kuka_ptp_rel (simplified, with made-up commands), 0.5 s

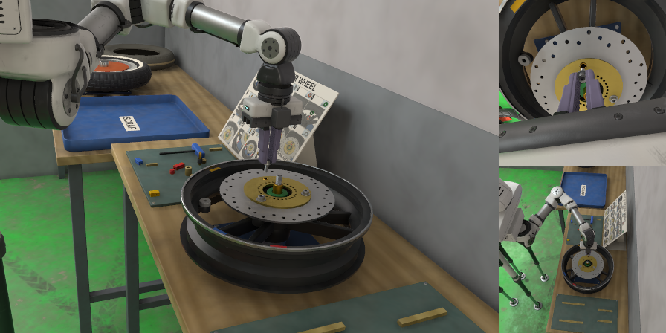R joints -62 110 89 119 72 81 -148, 659 7 173, 0 0 -100, 100 5 0, 11. Torso joints 646. Base. Camera 249 -801 541, 38 83 -40, 92 -38 8

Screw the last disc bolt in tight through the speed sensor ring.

PTP_REL {A1 0.57, A2 -1.05, A3 2.15, A4 0.29, A5 1.93, A6 -1.39, A7 -0.45}
GRIP(0.0)
